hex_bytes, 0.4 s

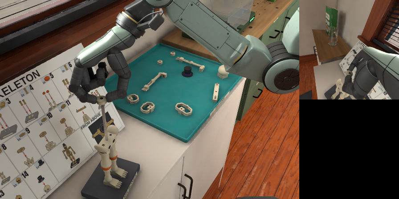R -105 413 502, 2 94 -35, -99 -3 -11, 8, tips 23 37 128, 24 72 131, 8 54 76, -14 51 67. Camera 694, 0 63 78, 100 0 0

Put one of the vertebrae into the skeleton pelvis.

7E97F985C80A7FB806FFF800800800800800800800800800800800800
